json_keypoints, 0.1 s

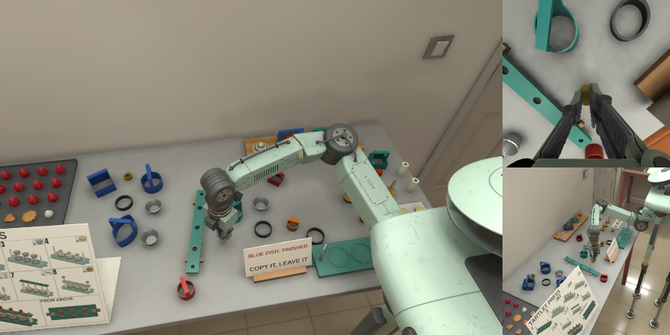R 457 442 53, 0 0 -100, -75 -66 0, 12. Base. Camera -61 455 969, 64 -12 -76, -17 -99 1
{"arm": {"points": [457.7, 441.9, 172.6, 469.3, 452.2, 52.6, 445.5, 431.4, 52.6]}, "base": [0.0, 0.0, 0.000]}

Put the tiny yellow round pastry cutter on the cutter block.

{"arm": {"points": [465.8, 437.2, 211.6, 476.9, 446.6, 91.6, 454.1, 427.5, 91.7]}, "base": [0.0, 0.2, 0.000]}
